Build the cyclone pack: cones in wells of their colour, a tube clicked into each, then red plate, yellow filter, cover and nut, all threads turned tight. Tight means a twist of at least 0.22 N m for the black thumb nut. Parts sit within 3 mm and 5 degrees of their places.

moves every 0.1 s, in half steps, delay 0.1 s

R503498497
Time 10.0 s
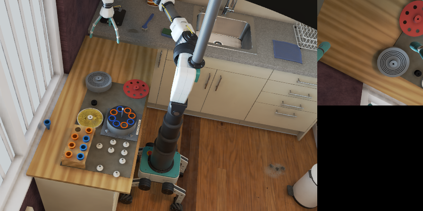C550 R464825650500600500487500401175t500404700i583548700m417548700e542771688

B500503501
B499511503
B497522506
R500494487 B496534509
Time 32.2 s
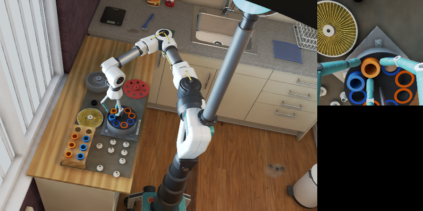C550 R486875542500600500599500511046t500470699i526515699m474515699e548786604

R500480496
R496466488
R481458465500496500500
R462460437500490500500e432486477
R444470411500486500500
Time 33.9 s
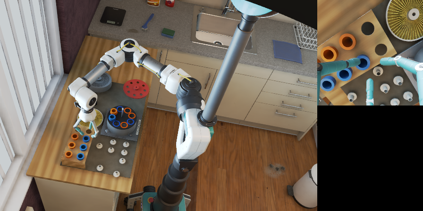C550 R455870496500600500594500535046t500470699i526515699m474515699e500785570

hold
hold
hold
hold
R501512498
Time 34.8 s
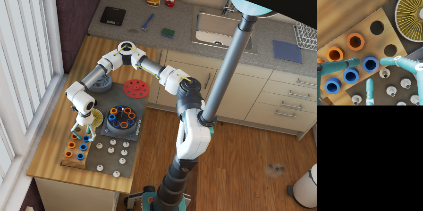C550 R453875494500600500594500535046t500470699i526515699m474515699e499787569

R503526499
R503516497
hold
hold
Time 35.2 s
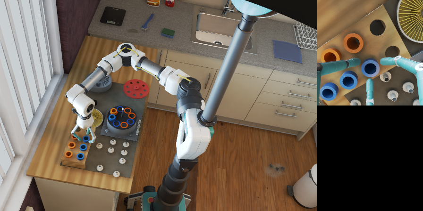C550 R453879494500600500594500535046t500470699i526515699m474515699e499789569

Rt500502500i499499500m502499500
Rt500504500i497498500m504498500
hold
Rt500504500i497498500m504498500
Rt500503500i497498500
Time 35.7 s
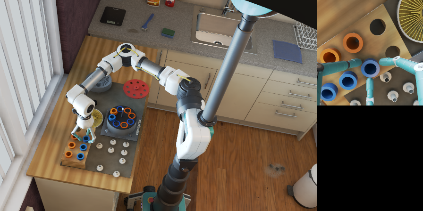C550 R454879494500600500594500535038t500475699i523513699m478512699e499789569

Rt500500501i500500501m501500500
Rt500506499i493496499m508495498
Rt500514496i483490495m518490494
R501494498t500520493i475486490m525485490
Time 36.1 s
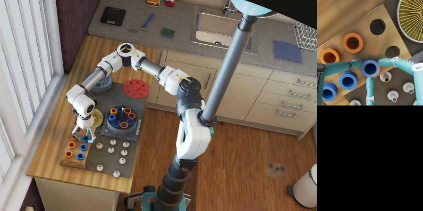C550 R454879494500600500594500535033t500477699i521512699m481511699e499789569

R501478498t500516495i479488492m521488492
R501456498t500513496i482490493m517489493
R503426499t500511497i483490494m516489494
R506400500
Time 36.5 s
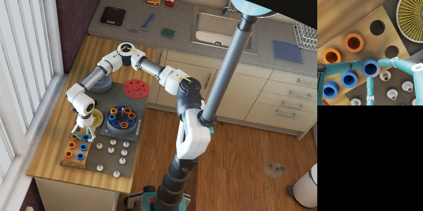C550 R453875494500600500594500535032t500478698i520512699m481511699e499787569

R527388514m517489494
R550392532e537452544
R580418553e561464570
R600446569e578476582
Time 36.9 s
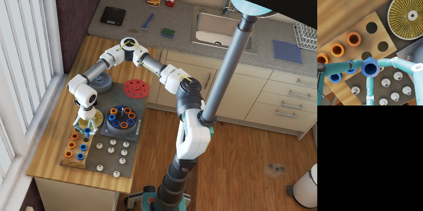C550 R458859498499600500594501535032t500478699i521512699m481511699e504780575

R616476579
R620490583
R619500581
R613504576
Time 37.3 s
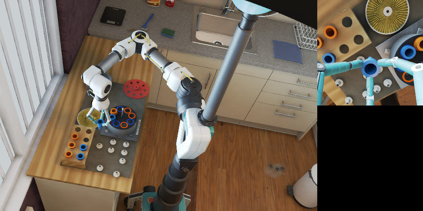C550 R476856510499600499594501535032t500478699i521512699m481511699e518779588

R598508564
R582508554
R563506538
R545504528
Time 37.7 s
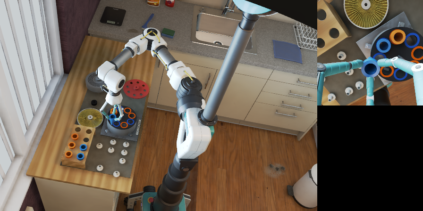C550 R489858520499600499594501535032t500478699i521512699m481511699e532781597

R529502515
hold
R508498501501500498500
hold
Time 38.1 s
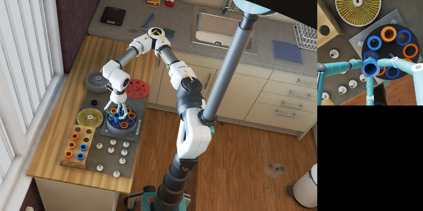C550 R492858522500600500594501535032t500478699i521512699m481511699e535782599

hold
hold
R501516498
R501536498i482491494
R501556498
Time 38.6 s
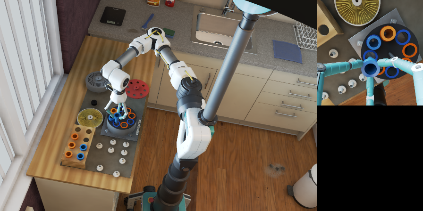C550 R492859522500600500594500535032t500478699i520512699m481511699e535782599

R501564498
R501564498
R503558499e502510501
R503546499e504506501
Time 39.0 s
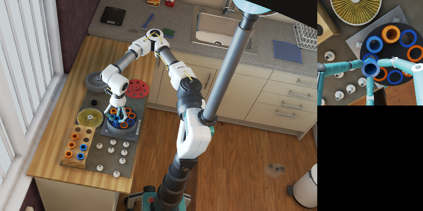C550 R492869522500600500594500535032t500478699i520512699m481511699e534785598

R503536499t500508498i487493496m513492496
R503522499t500503499i495498499m504497499
R503514497t500499500i501500500m499500500
Rt500499500i501501500m499501500
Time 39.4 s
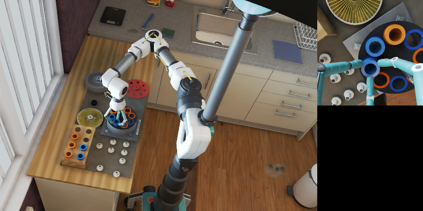C550 R492874522500600500594500535033t500477699i521512699m480511699e534786598

Rt500498500i502501500m499501500
Rt500498500i502501500m498501500
Rt500497500i503502500m497502500
Rt500497500i502501500m496502500
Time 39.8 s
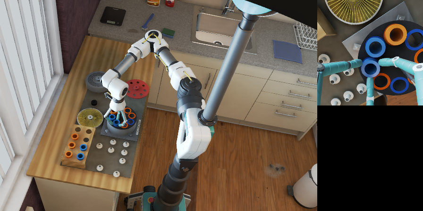C550 R492875522500600500594500535039t500475699i523514699m478513699e534786598

Rt500497500i502501500
R501496498m498501500
R498480493t500498501
R489464485
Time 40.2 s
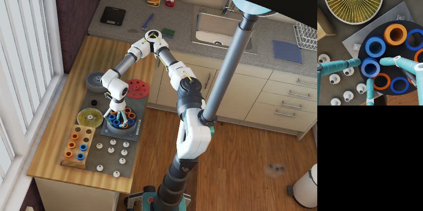C550 R492875522500600500594500535046t500471699i526515699m475515699e534786598

R464462459
R437470429
R412484403
R399494388
